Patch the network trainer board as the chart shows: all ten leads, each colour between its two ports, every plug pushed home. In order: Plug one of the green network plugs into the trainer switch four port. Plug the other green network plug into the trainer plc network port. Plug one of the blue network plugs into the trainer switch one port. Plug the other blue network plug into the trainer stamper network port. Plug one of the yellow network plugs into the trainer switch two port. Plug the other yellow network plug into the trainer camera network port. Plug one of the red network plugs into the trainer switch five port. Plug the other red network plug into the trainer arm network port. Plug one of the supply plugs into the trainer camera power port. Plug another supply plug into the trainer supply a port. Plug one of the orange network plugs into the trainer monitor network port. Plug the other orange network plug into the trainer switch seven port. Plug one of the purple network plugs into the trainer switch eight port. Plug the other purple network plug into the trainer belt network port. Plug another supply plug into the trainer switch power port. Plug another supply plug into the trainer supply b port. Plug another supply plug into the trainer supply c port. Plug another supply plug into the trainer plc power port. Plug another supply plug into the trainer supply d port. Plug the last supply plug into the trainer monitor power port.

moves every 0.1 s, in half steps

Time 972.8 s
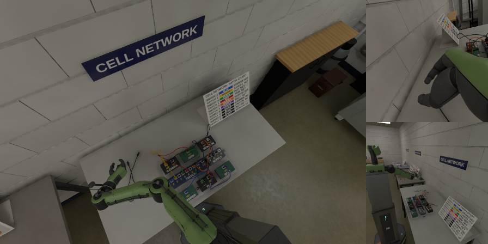C565 R410751302462560570586495550014t515526625i515567625m507543574r490540566e477715264

R502544500e500544500
R500544500e500544500
R498544498e500544500
R498546498e500544500
R500544500e500544500
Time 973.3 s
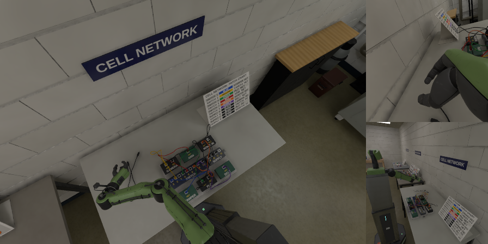C565 R410763302462560570586495550014t515526625i515567625m507543574r490540566e477728264

R500544500e500544500
R500544500e500544500
R500544498e500544500
R500544498e500544500
R500544500e500544500
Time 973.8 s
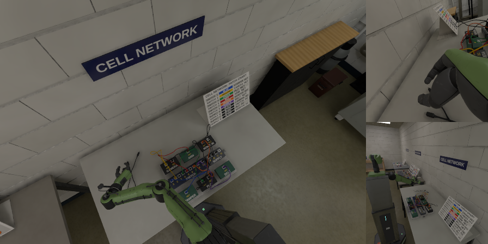C565 R411776302463560571586495550014t515526625i515567625m507543574r490540566e477740264

R498544500e500544500
R498546500e500544500
R500548500e500546500
R500546498e500544500
R500544498e500544500
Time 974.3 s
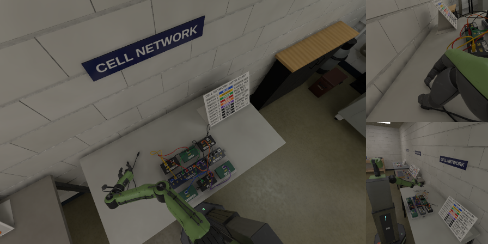C565 R411788302463560571586495550014t515526625i515567625m507543574r490540566e477753264

R500544500e500544500
R500544500e500544500
R498544500e500544500
R498540498e500542500
R500534498e498540502
